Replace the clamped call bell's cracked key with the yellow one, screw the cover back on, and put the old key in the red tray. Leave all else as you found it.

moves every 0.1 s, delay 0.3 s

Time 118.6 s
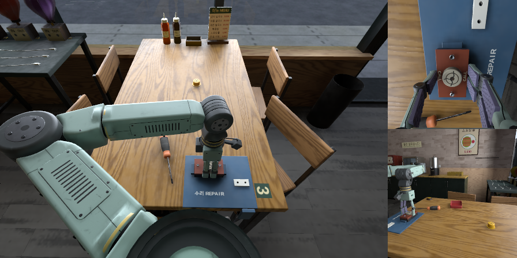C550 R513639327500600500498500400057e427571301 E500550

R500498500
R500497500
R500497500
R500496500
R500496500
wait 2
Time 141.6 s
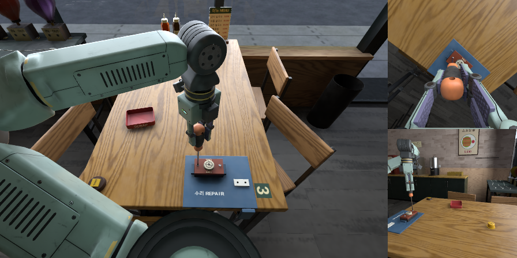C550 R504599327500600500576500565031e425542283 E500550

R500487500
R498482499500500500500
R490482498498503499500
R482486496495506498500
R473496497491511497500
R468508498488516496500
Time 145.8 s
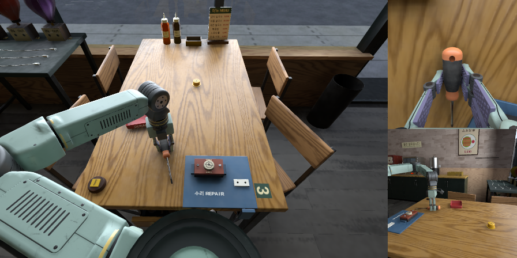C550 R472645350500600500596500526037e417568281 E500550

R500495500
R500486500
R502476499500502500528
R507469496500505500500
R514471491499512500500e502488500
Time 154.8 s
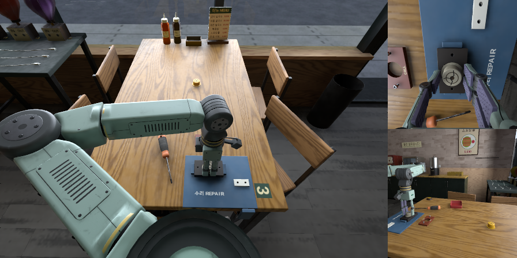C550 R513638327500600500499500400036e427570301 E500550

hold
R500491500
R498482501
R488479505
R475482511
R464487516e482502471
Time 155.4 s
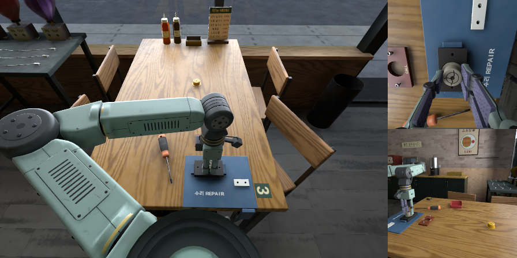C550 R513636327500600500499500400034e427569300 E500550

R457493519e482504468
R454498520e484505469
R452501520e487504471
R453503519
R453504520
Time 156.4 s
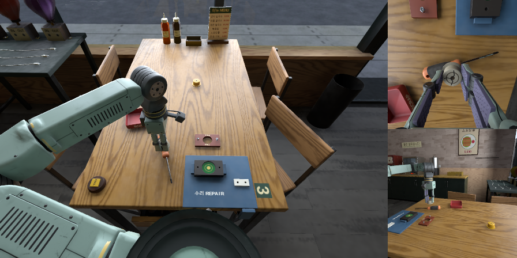C550 R468630347501600500499500400034e414570274 E500550

R460503518
R470502514
R481501509
R491500504
hold
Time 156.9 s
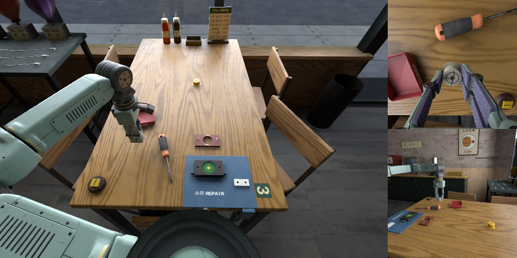C550 R447631355501600500499500400034e413571271 E500550

hold
R500500500
B501500500
B509500500
B523501500
B539502500
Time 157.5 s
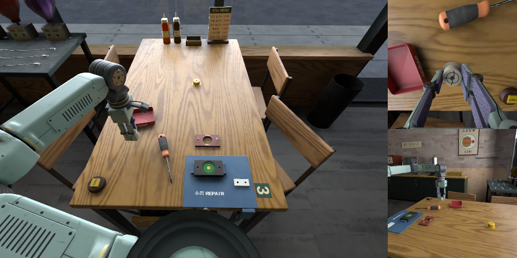C550 R443631357500600500499500400034e413571271 E500550

B549503500
B553503500
B549503500
B538502500
R500499499 B523501500
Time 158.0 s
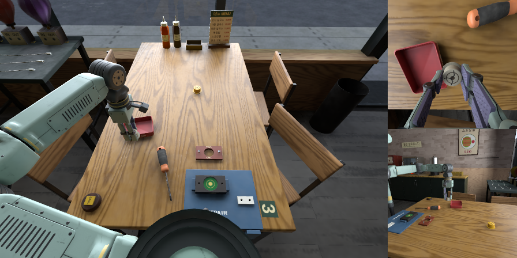C550 R443631357500600500499500400034e413571268 E500550

hold
hold
hold
hold
hold
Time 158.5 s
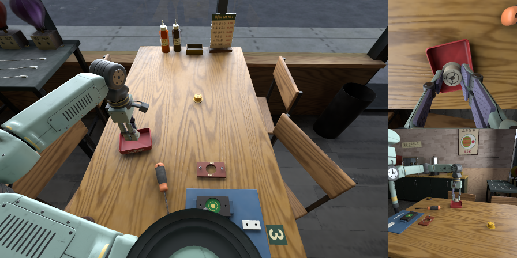C550 R443632357500600500499500400034e413571272 E500550

hold
R500506501
R500512503
R500517503
R500518501
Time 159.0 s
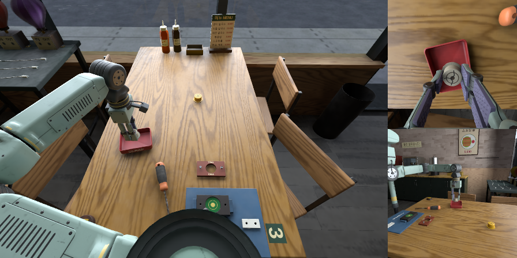C550 R443632357500600500499500400034e413571272 E500550

R500515500
R500511500
R500507500
R500506500
hold
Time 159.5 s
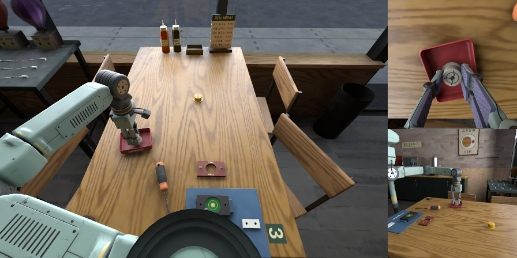C550 R443640358500600500499500400034e413575272 E500550

R500501500
hold
hold
R500501500500500500511
hold
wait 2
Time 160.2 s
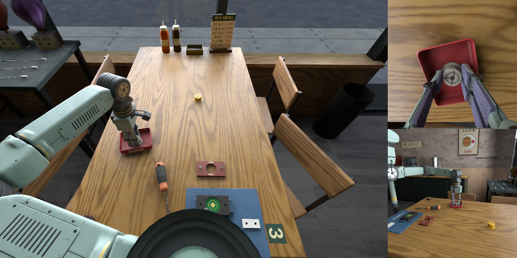C550 R443642358500600500499500400034e413576272 E500550

hold
hold
R500495500
R500486500
R504480504500500500509
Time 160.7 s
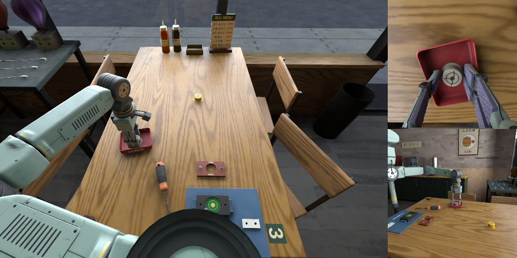C550 R443642358500600500499500400046e413576272 E500550

R512477512
R521482522
R530488531
R536494537
R537498538
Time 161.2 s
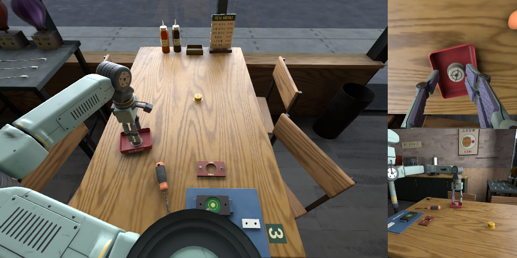C550 R446634361500600500499500400055e414572275 E500550

R538500539
R537501538
R537501539
R537502538
R537502538
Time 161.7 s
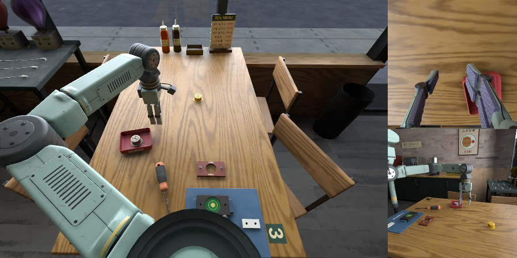C550 R466631381500600499499499400054e425570298 E500550

R536502538
R537502539
R537502539
R536502537
R534502535
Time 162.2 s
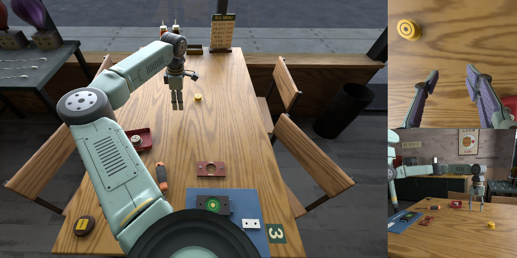C550 R488632405500600499499499400054e449571323 E500550

R528502530
R519501522
R511501513
hold
R500500502
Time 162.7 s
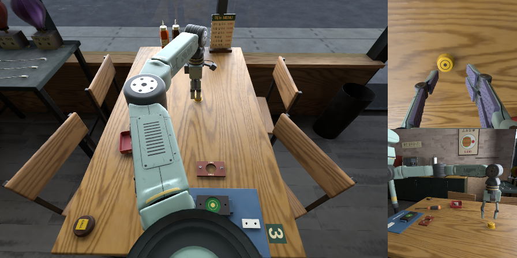C550 R503633420501600499499499400054e472573334 E500550

hold
hold
R499508501
R499516502
R500520502
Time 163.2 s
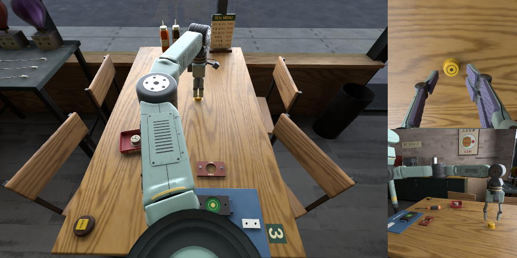C550 R505633423500600500499500400054e478573336 E500550

R501518501
R500514500
R500509500
R500505500
hold
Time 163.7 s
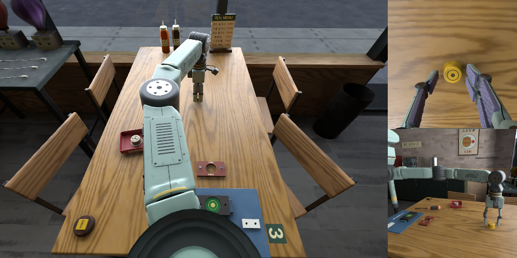C550 R505641423500600500499500400054e480577337 E500550

hold
R500500500500500500478
hold
hold
hold
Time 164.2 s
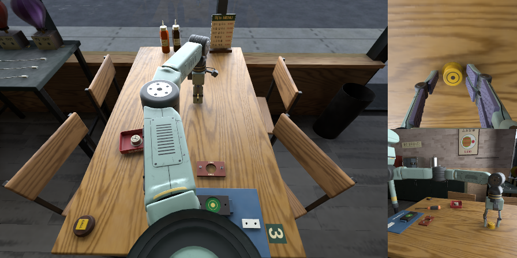C550 R505643423500600500499500400054e480578337 E500550

hold
hold
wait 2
R500491500
R500481498
R501475490
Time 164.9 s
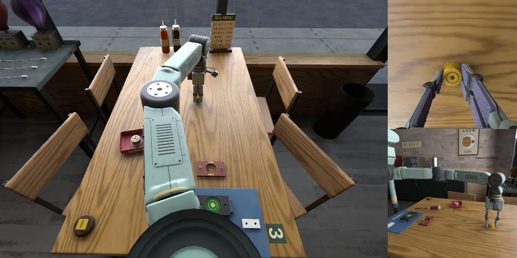C550 R505643423500600500499500400034e480578337 E500550

R502474480
R503479467
R503486454
R504492447e453497478
R504494446e459497477
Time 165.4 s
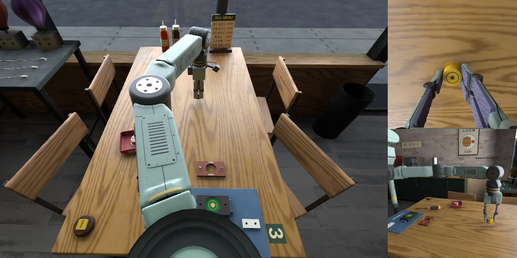C550 R506634419500600500499500400034e473573335 E500550

R505496446e464498477
R505498446e469497478
R505497446e473496479
R504498446e475498479
R505498447
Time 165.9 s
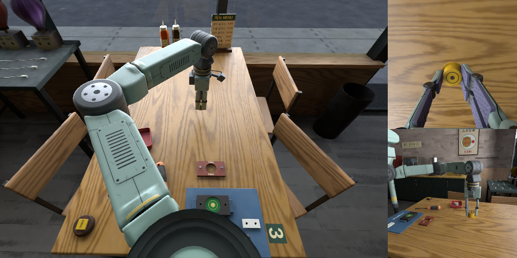C550 R508628392500600501499501400034e449569323 E500550

R505498447
R505498446
R505498447
R505499446
R505501447
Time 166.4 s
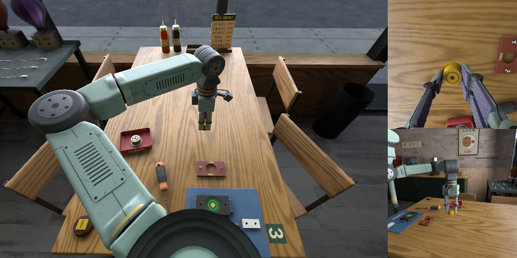C550 R511627363500600501499501400034e436567311 E500550

R504506449
R504511455
R503515472
R502517487
R501511497
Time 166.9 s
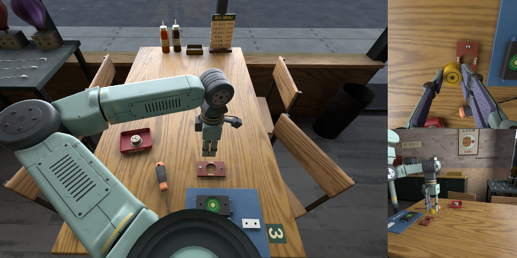C550 R513628335500600501499501400034e428566302 E500550

hold
R500500500
hold
B498500500
B490500500
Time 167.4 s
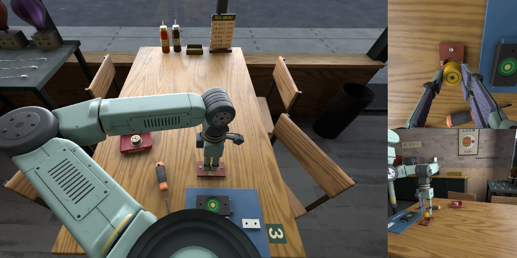C550 R514633327500600500499500400034e427568301 E500550

B476499500
B461498499
B451497499
B447498499
B453498499
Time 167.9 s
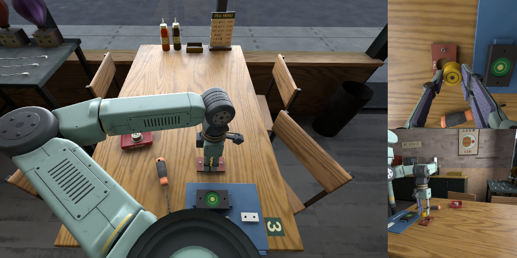C550 R514634327500600500499500400034e427568302 E500550

B463498499
B478499500
hold
hold
hold
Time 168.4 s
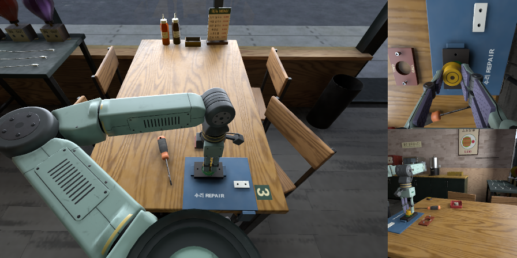C549 R514633327500600500499500400034e427568303 E500550

hold
hold
hold
R499503499
R498505498
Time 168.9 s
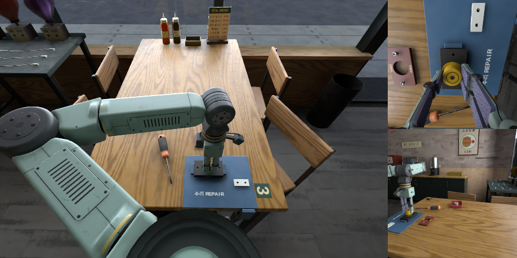C550 R514633327500600500499500400034e427568301 E500550

R498506498
R499506499
hold
hold
hold
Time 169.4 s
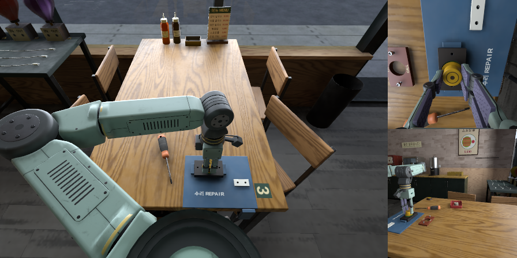C550 R513636326500600500499500400034e427569300 E500550

hold
R500502501
R500504501
R500505500
R500504500
R500502500
hold
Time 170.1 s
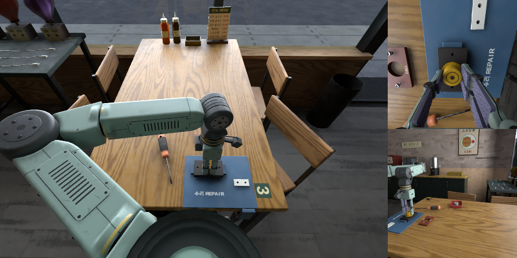C550 R513637327500600500499500400034e427570300 E500550

hold
R500501500500500500518
hold
hold
hold
hold
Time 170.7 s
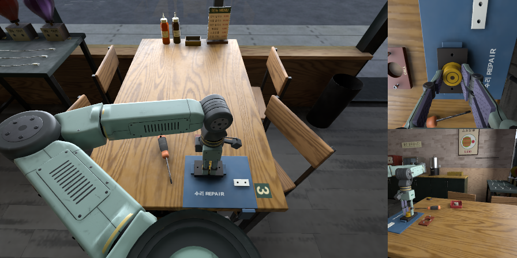C550 R513638327500600500499500400037e427570301 E500550

hold
R500495500500500500524
R500486500
R500482506
R500484518
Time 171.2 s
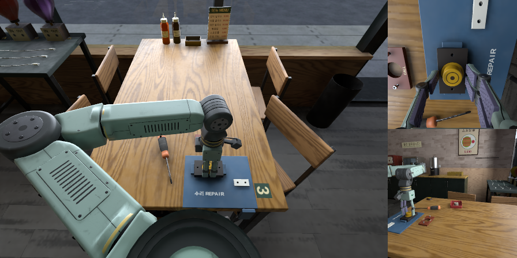C550 R513638327500600500499500400052e427570301 E500550

R500491532
R501500544
R501507550
R501510549
R500509542
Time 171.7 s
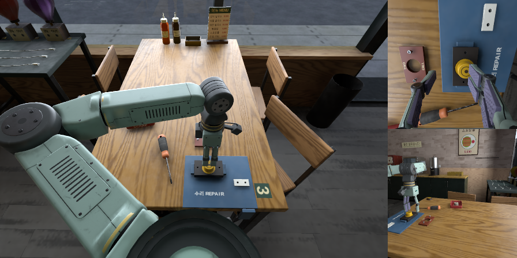C550 R513631337500600500499500400067e428567302 E500550

R500507530
R501505518
hold
hold
hold
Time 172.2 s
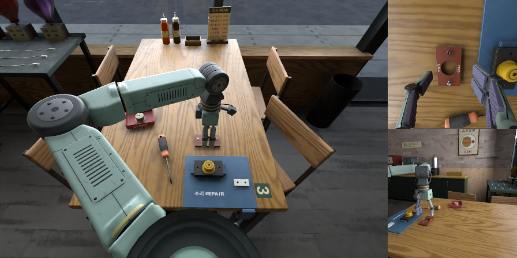C550 R513635359500600499499499400076e436570312 E500550

hold
R500507500
R500514500
R500517500
R500517500
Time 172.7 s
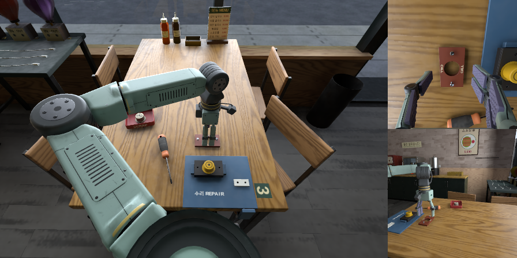C550 R514636359500600500499500400076e436570312 E500550

R501513500
R500509500
R500505500
hold
hold
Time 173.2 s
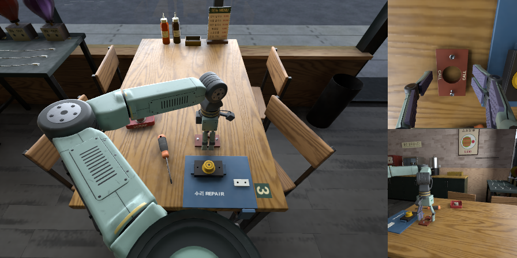C550 R514644359500600500499500400076e437574313 E500550

R500500500500500500475
hold
hold
hold
hold
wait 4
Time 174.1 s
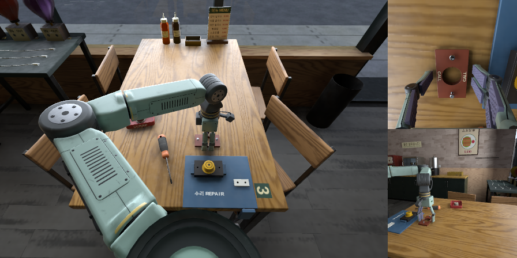C550 R514645359500600500499500400070e437574313 E500550

hold
hold
hold
hold
hold
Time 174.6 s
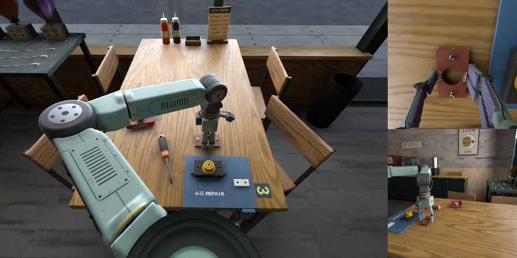C550 R514645359500600500499500400057e437574313 E500550

R499491500e499500499
R499481499
R500473495
R500470488
R500472474
R499477460
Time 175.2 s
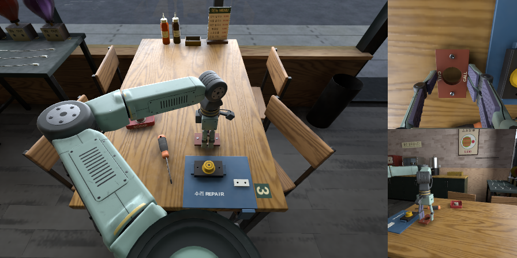C550 R514641359500600500499500400057e436574312 E500550

R499485453
R499490451
R499499454
R499506461
R500513476
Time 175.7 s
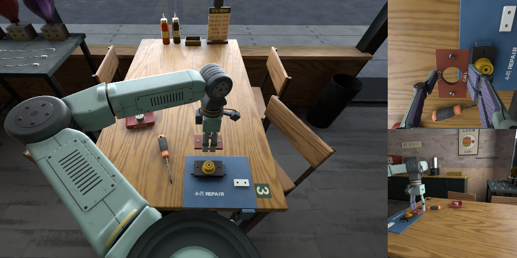C550 R513628343500600501499501400057e431566305 E500550

R500515490
R500510498
R500504500
hold
hold
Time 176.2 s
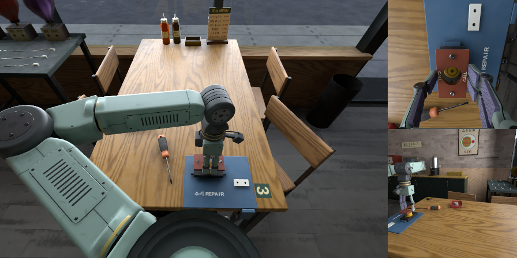C550 R513632326500600500499500400057e427567300 E500550

hold
hold
hold
R500499501
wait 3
R500503500
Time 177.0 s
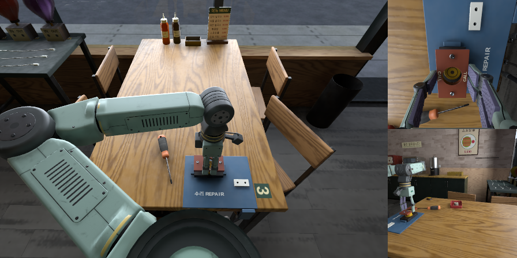C550 R513633327500600500499500400057e427567300 E500550

R501506500500499500500
R501508500
R500507499
R500507499
R500506500
R500504500
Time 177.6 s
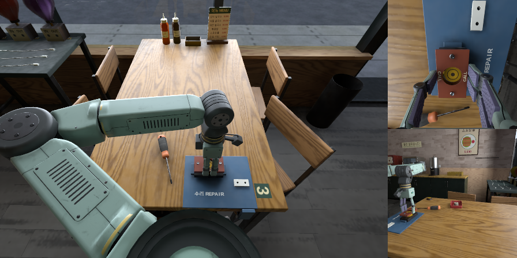C550 R513635327500600500500500400057e427568300 E500550

hold
hold
hold
R500502501
R500504501
R500504500500501500500
